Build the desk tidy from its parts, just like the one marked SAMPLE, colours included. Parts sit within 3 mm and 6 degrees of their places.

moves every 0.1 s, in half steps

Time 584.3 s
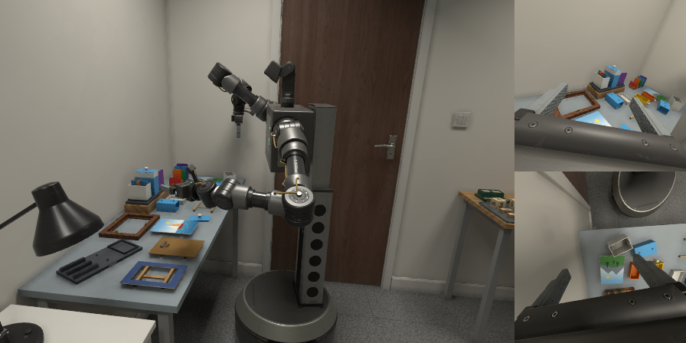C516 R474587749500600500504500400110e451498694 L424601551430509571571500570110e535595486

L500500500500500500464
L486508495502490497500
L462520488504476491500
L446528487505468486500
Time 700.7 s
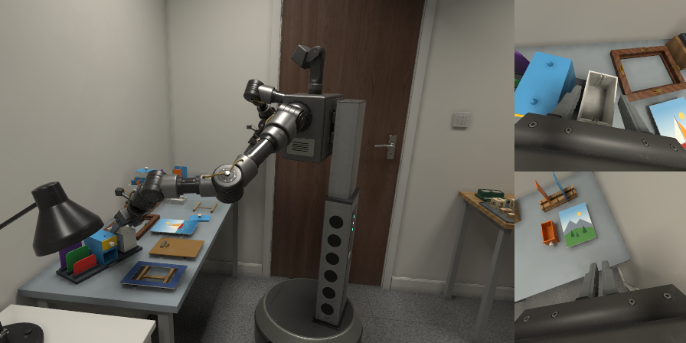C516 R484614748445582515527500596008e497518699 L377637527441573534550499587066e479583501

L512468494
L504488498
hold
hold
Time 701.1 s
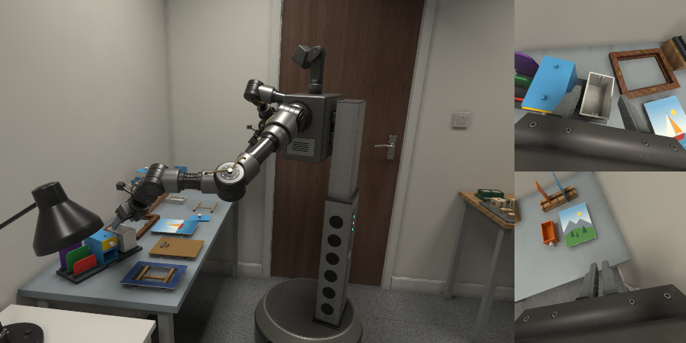C516 R484615748445582515527500596008e497518699 L379633527441573534550499587066e481581498

R524502468500496500500 L500476500e498496499
R548508438500492500500e507480517 L502452501e497486493
R552528432500492500500e507494532 L501440498e495476489
R545550441500492500500 L502444501
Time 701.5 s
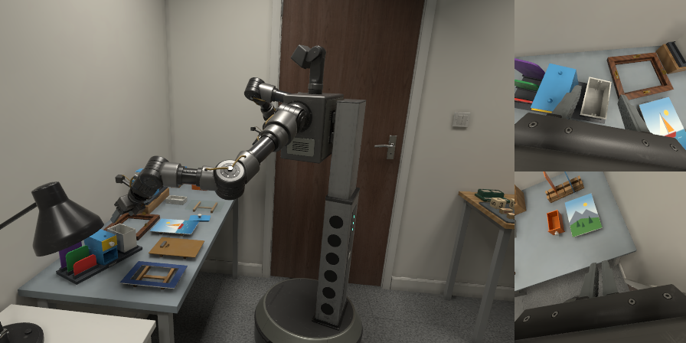C516 R492617738444582513523500597008e498516702 L379625526441573535550499587066e480578497

R536572452498492499500 L499466502
R528576463498494499500 L499490502
R516548480500496500500
R506514492
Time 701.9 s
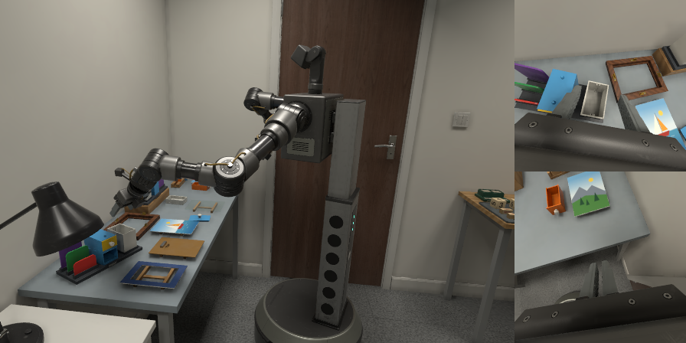C516 R498631730444582511519500598008e497529708 L379621527441573534550499587066e480576496

hold
hold
R499500502 B500500499
B497500490
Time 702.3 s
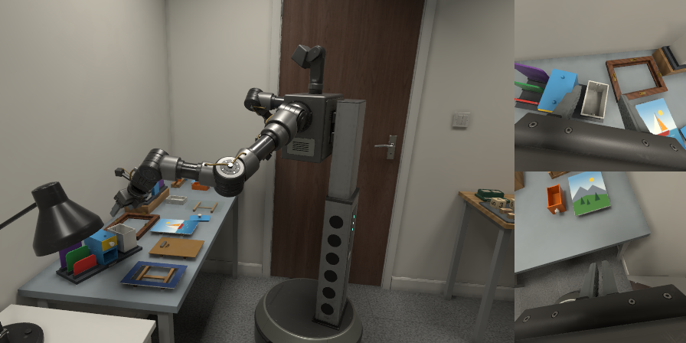C516 R498631730444582511518500598008e497529708 L379621527441573535550499587066e480576496

B491500474
R504498501 L501496503 B486501456
R508498503 L504494505 B482501443
B479501436
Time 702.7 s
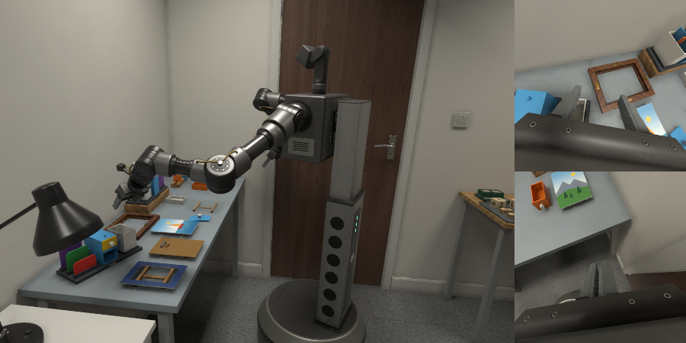C516 R517631736445582517530500595008e513529714 L374621548446573541560499580066e471576506

L501498503 B479501437
B481501442
B485501454
B490500470
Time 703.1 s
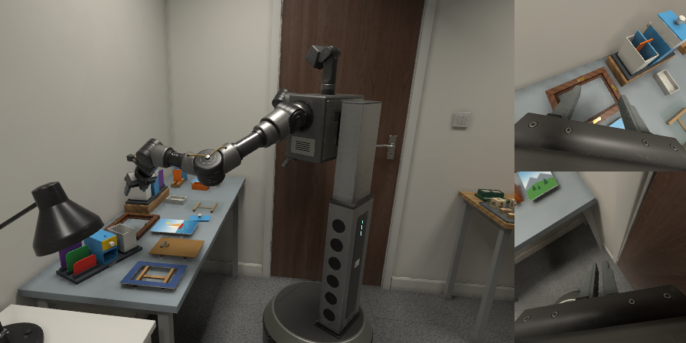C516 R546631740449582527546500589008e539529720 L373621581454573550573499568066e460576522

R497500501 L499502497 B496500488
R496500499 L499502494
L498502496
R498500499
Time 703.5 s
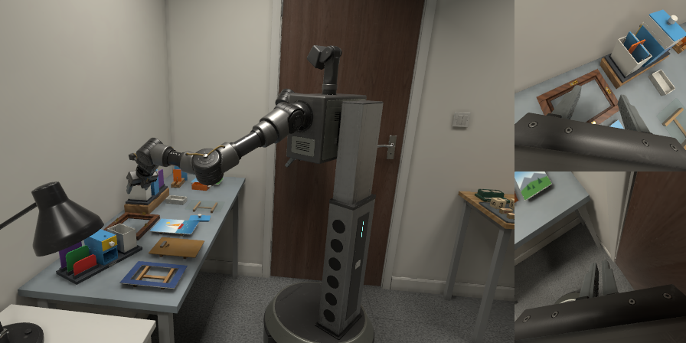C516 R549631740450582528548500588008e542529720 L373621584455573551574499567066e459576523

hold
hold
hold
hold
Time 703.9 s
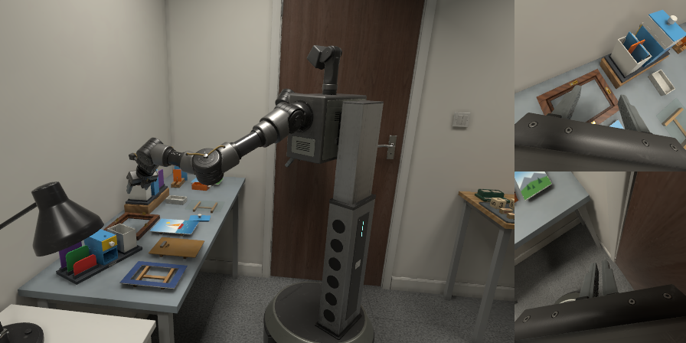C516 R549631740450582528548500588008e541529719 L373621584455573551574499567066e459576523

L521500539502494501495
L545498580502488501500
L554498598502486501500
L552496597501486503495e505548538
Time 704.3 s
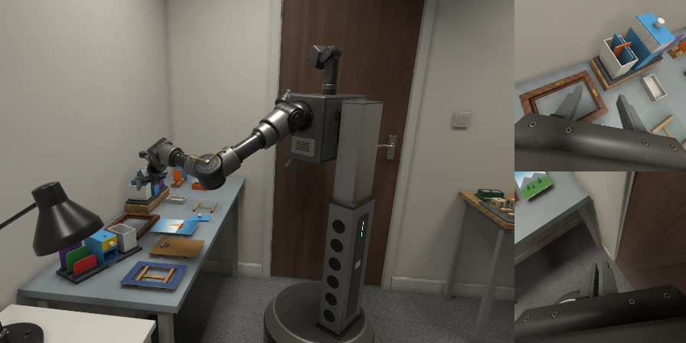C516 R549631740450582528548500588008e541529719 L380621597451573548569499572061e461582526

L550498596501486503500
L553500595503486502495
L550498596503486502500
L552498594502486501495e496540573
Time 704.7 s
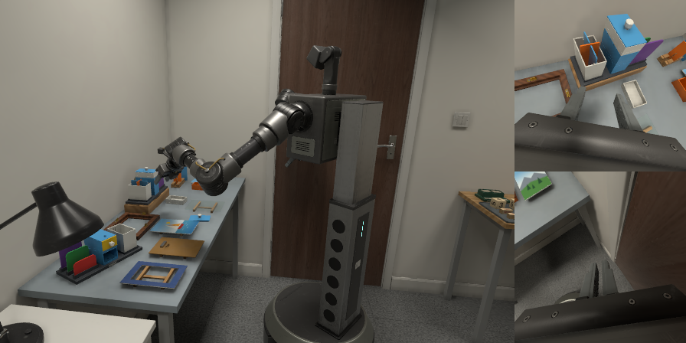C516 R549631740450582528548500588008e541529719 L391621618444571544561499579050e461591537

L553498595502486501500e498542584
L552500597501486503495e499540589
L550500596501486503500e500534598
L552500594501486503495e507532602
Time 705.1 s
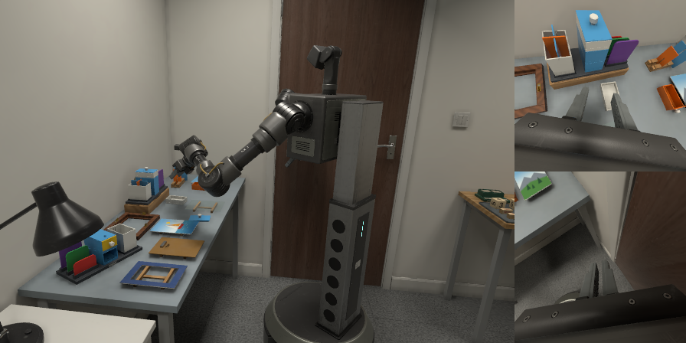C516 R549631740450582528548500588008e541529719 L402620639439570538552500585040e461599557

L554504594501486503500e514532602
L554508594502486501500
L551514591502486501500
L549520590501486503500
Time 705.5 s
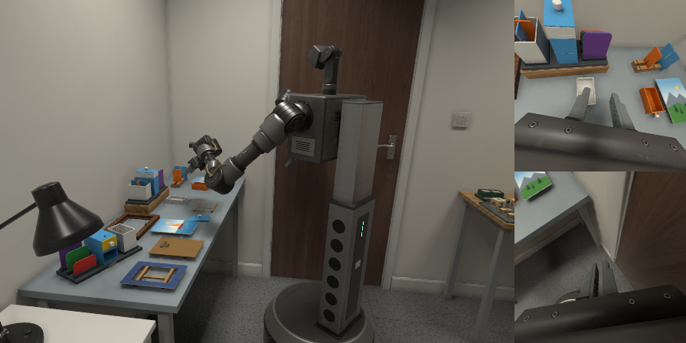C516 R549631740450582528548500588008e541529719 L414622659434568532543499590035e464604577

L549528590501486503500
L551536589502486504500
L550540586501486503500
L548542585502488501500
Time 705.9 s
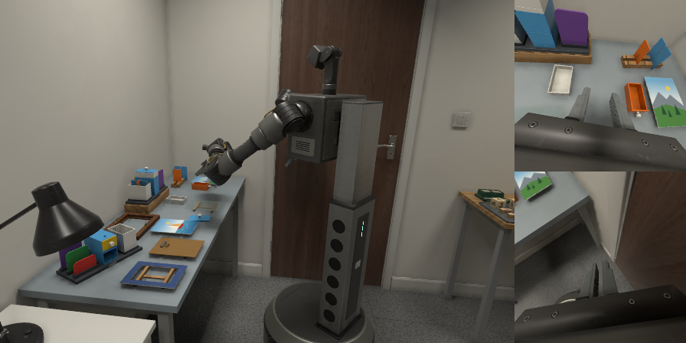C516 R549631740450582528548500588008e541529719 L424629678429566524532500595035e460598592

L550542586502488501500
L550542586501488503500
L552542587501488503500
L547542584502488501500
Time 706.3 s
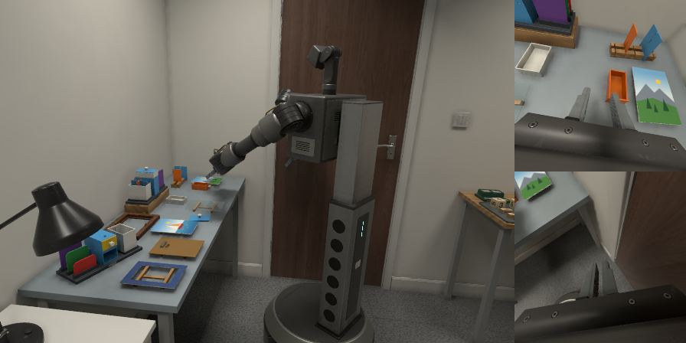C516 R549631740450582528548500588008e541529719 L435639697426565517523500597035e465592614

L533546569500490500500
L517546549500494500500
L507530525500496500500
L503510507
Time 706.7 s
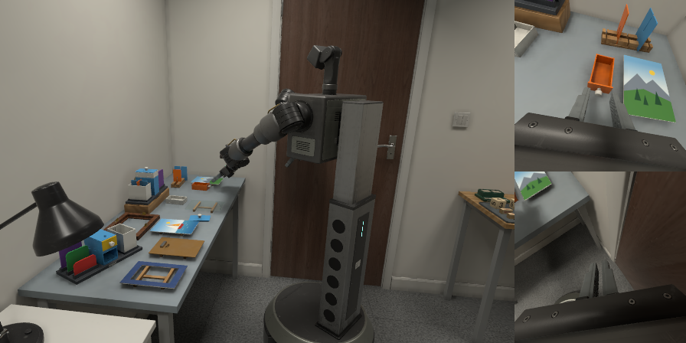C516 R549631740450582528548500588008e541529719 L439647708424564513516500599035e474589629

hold
L501502498
L498506499
L492522502500502500500
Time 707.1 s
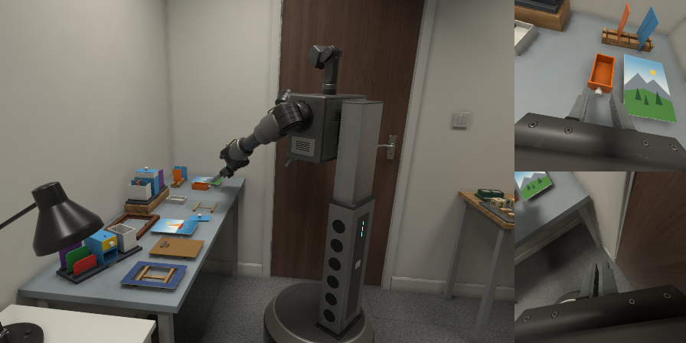C516 R549631740450582528548500588008e541529719 L439648708424564513517500599035e474589629

L483540503500504500500
L479548502
L479544502501502498500
L486530503
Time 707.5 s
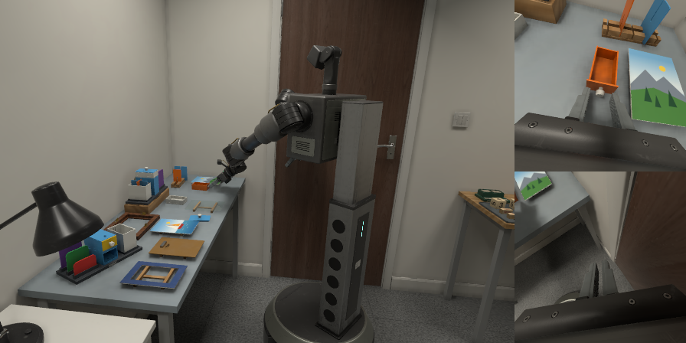C516 R549631740450582528548500588008e541529719 L435657709425564514518500598035e477589632

L492518502
L496508499
hold
hold
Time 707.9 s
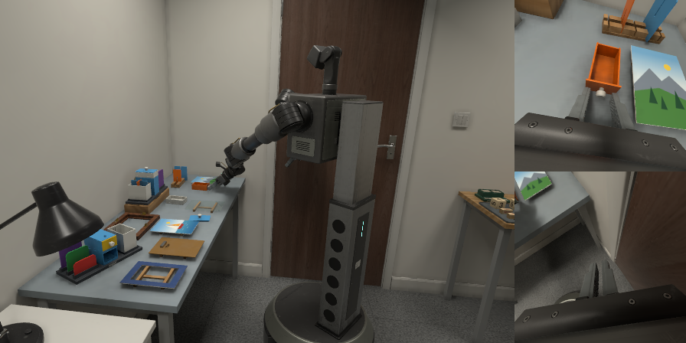C516 R549631740450582528548500588008e541529719 L434659709425565515519500598035e478589633

L500500500500500500465
hold
hold
hold
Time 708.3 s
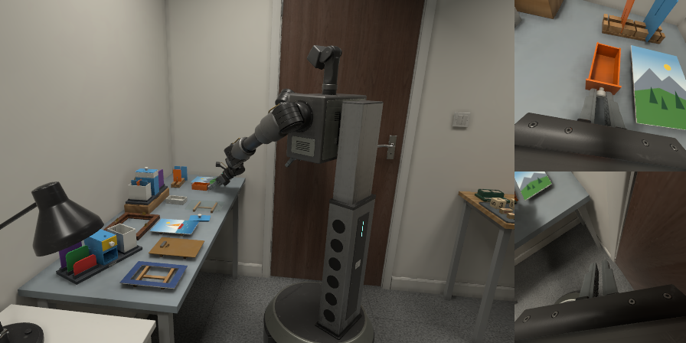C516 R549631740450582528548500588008e541529719 L434659709425565515519500598014e478589633

hold
hold
L500472486500506500500
L500444468500512500500
L494432445500518500500
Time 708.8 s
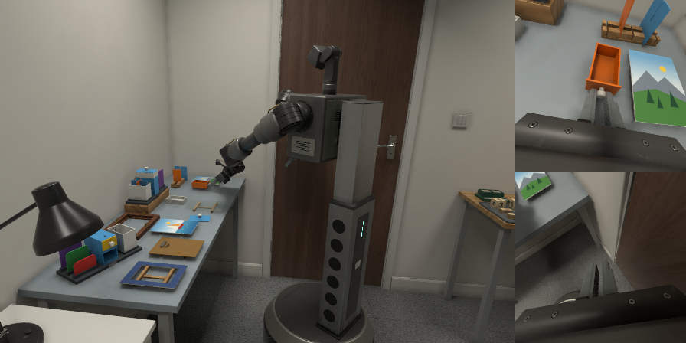C516 R549631740450582528548500588008e541529719 L434654706426565518523500597014e471589626

L493434429500524500500
L493436422499528502500
L496436422499528502500
L495442419500528500500
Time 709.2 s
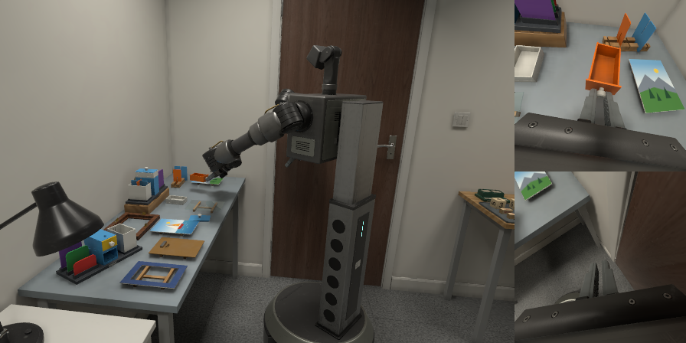C516 R549631740450582528548500588008e541529719 L433640690431565532542500591014e456588602

L496452414500530500500e456484377
L495460409499532502500e456466374
L496468404500534500500e456444367
L497480403500534500500
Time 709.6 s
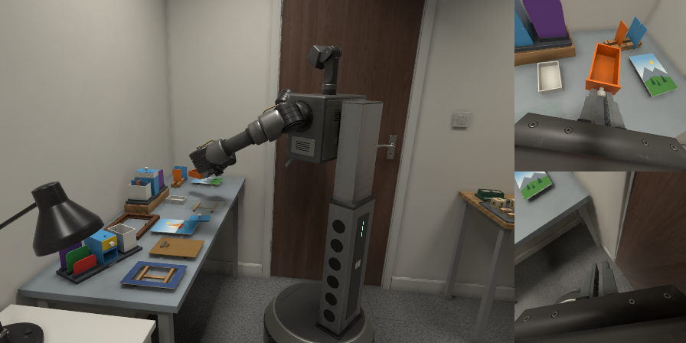C516 R549631740450582528548500588008e541529719 L432631672440564547562500579014e446581575

L499490400500534500500
L498494401500534500500
L499496407500532500500
L499496441502520501500
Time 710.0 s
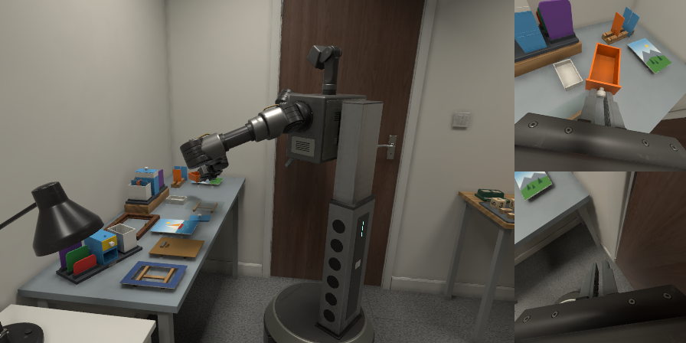C516 R549631740450582528548500588008e541529719 L432630651453565560579500561014e445569546

hold
L500500500
hold
hold
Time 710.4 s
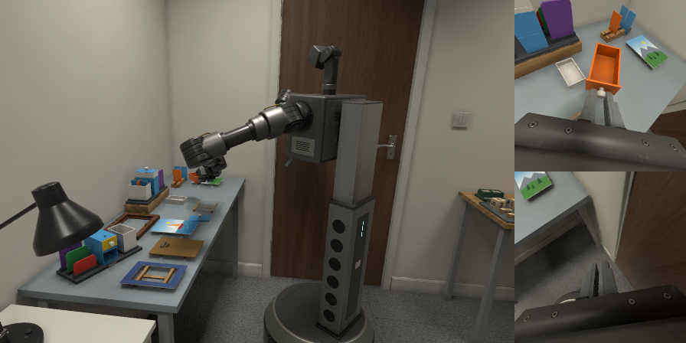C516 R549631740450582528548500588008e541529719 L432629648455564562581500559014e446568542

hold
L499500497
L499500497
hold
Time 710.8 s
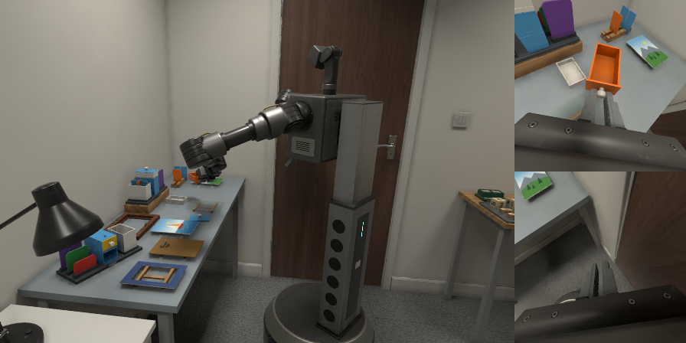C516 R549631740450582528548500588008e541529719 L432630648455564562581500559014e446568542

hold
hold
B501500503
B504500512
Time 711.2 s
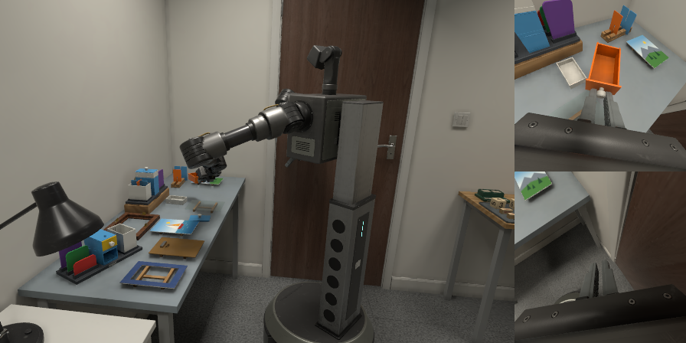C516 R549631740450582528548500588008e541529719 L432629647454564562581500559014e446568542

B509500524
R497500501 L498502499 B513500537
B517501549
R496500499 L498502496 B520501559
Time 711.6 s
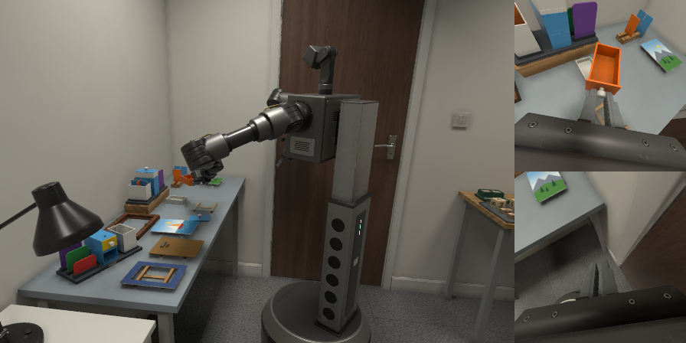C516 R532631739447582522538500592008e526529717 L424630634448564557574500567014e450568531

R497500498 B523501566
B525502570
B526502575
B527502576
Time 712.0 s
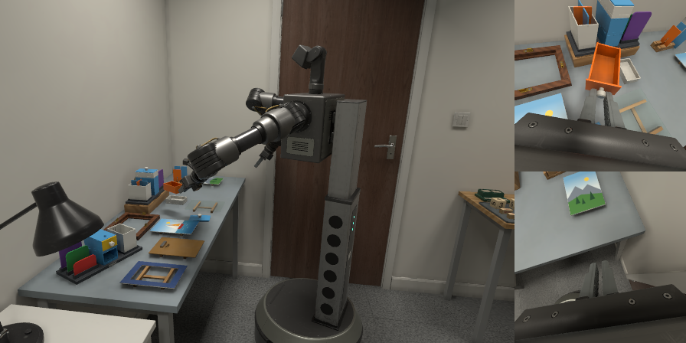C516 R496631730443582510518500598008e495529707 L414630605437564544558500582014e461568509

R499498497 B526502573
R501498498 L501498498 B525502572
B523502566
B521501558
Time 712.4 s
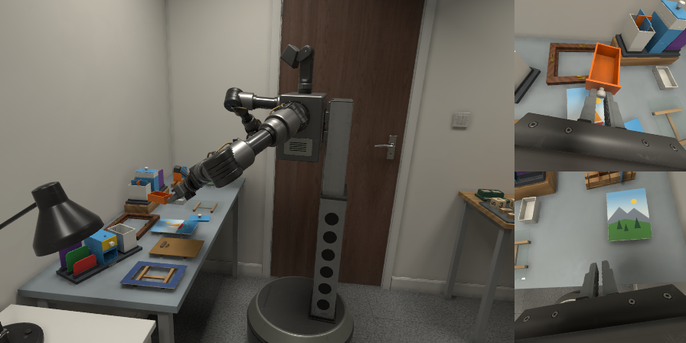C516 R463631714443582498496500600008e467529691 L410630574429564530539500592014e477568491

B518501549
L501498503 B514501539
R503500502 L501498503 B509501528
L501498503 B505501514
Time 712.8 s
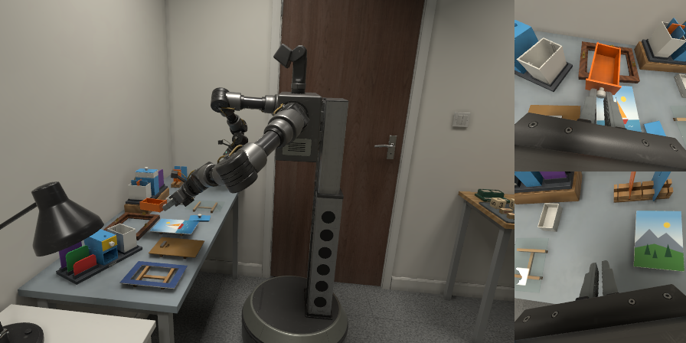C516 R446631702444582491484500599008e453529680 L411630557426564521527500596014e487568482

R505498503 L502498504
hold
L501498503
hold
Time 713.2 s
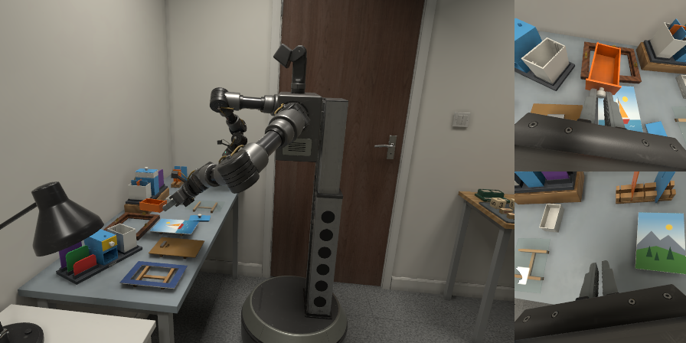C516 R446631702443582491483500599008e452529680 L411630556426564520527500596014e487568482

hold
hold
hold
hold
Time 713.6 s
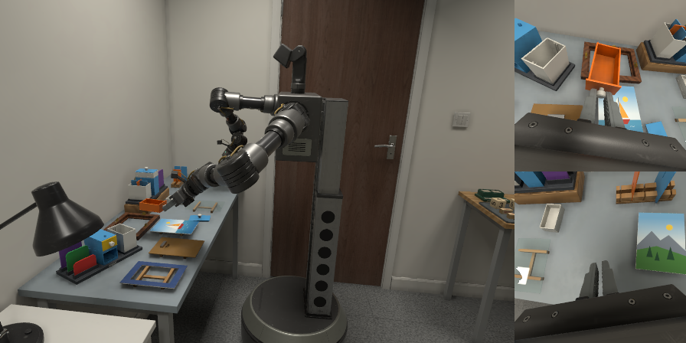C516 R446631702443582491483500599008e452529680 L411630556426564520527500596014e487568482

L499470477500502500500 B500500500
L497446449500506500500
L494458421500508500500
L492486402500510500500
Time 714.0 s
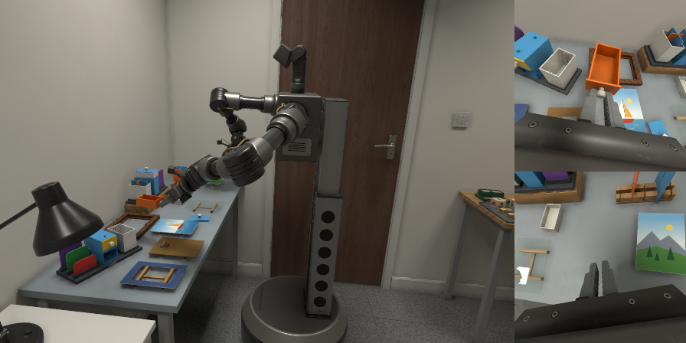C516 R446631702443582491483500599008e452529680 L410622546427564523530500595014e493560476

L491498394500512500500
L489500390500512500500
L489500393500510500500
L490498391500510500500
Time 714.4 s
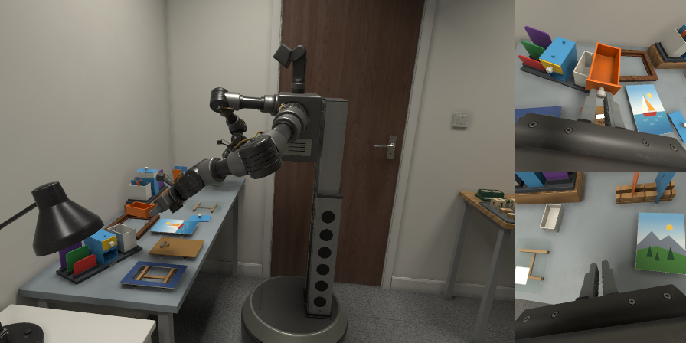C516 R446631702443582491483500599008e452529680 L408622523429565529538500592014e504552470

L491498394500512500500
L492502392500512500500
L493514395500510500500
L492528402500508500500
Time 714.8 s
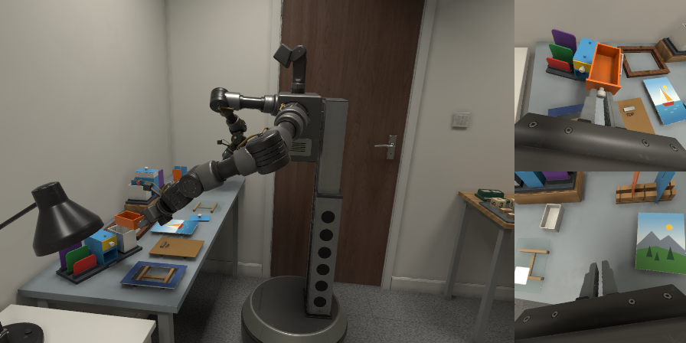C516 R446631702443582491483500599008e452529680 L406623500432565535546500589014e509549468

L493556419499508502500
L493580439499506502500
L497600466500504500500
L497602486
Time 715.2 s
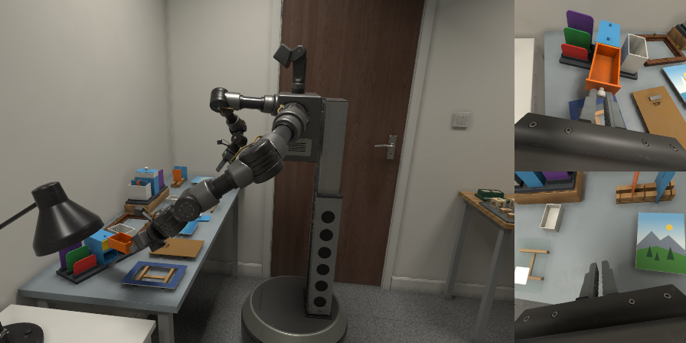C516 R446631702443582491483500599008e452529680 L405639486434564539551500586014e503558472

L487588505e458556532
L477562516
L481530514
hold
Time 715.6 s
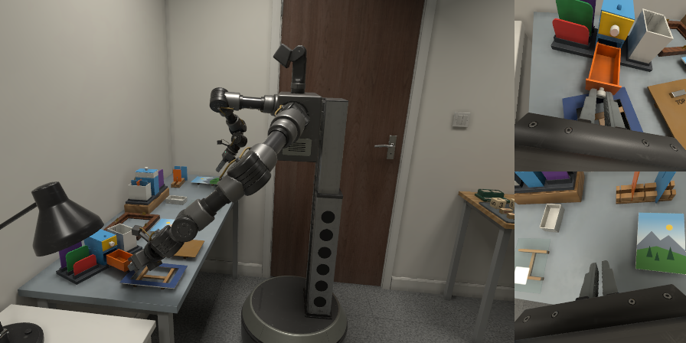C516 R446631702443582491483500599008e452529680 L401653488434564539551500586014e496567478

hold
hold
hold
hold
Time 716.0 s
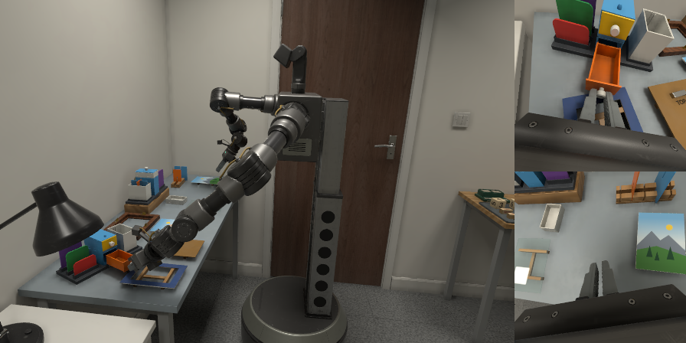C516 R446631702443582491483500599008e452529680 L401653488434564539551500586014e496567477

L499500502
L498498503
L499498502
hold
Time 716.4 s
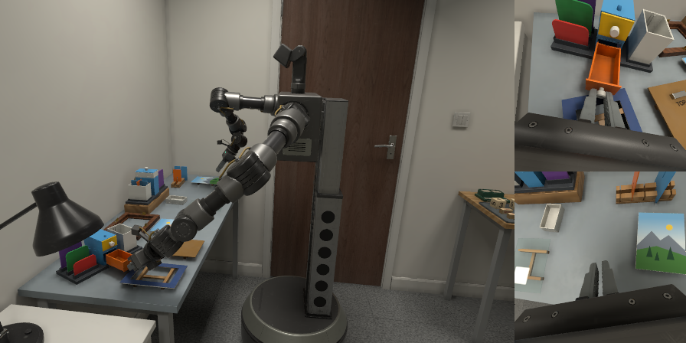C516 R446631702443582491483500599008e452529680 L401653488434564539551500586014e495567478

hold
hold
L493500507
L484498513
L480498515
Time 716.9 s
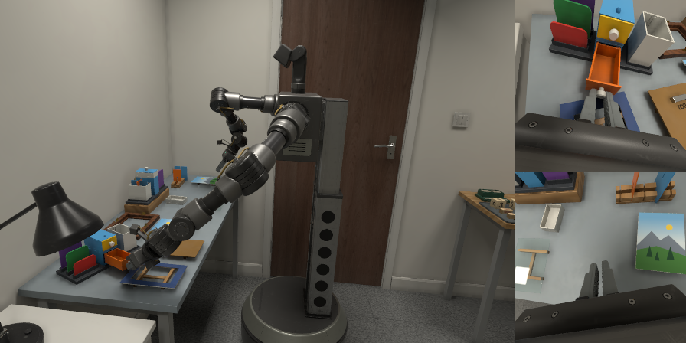C516 R446631702443582491483500599008e452529680 L399653489434564539551500586014e494568478

L481500514
L485498511
hold
hold
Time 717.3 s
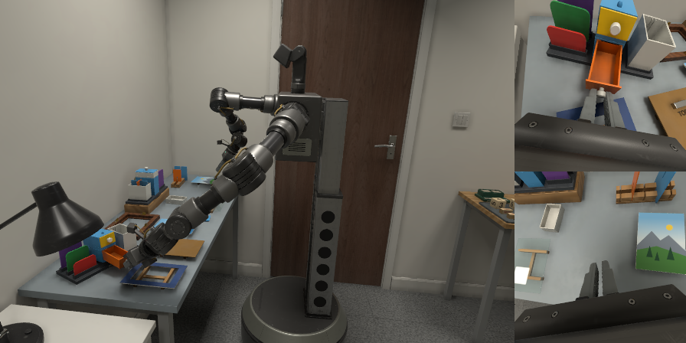C516 R446631702443582491483500599008e452529680 L396653491434565539551500586014e492568480

hold
hold
hold
L503500499
